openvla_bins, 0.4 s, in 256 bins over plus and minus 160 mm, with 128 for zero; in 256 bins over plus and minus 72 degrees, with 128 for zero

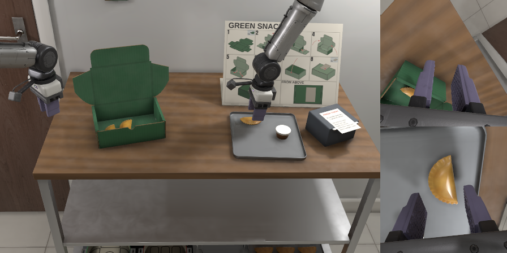R 223 -50 1474, -10 79 60, -10 -61 79, 52. L -415 -54 1288, -3 79 61, -70 -45 56, 26. Base. Camera 903, 2 -79 -61

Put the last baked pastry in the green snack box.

122 144 141 128 128 128 140 128 128 128 128 128 128 70 128 128 128
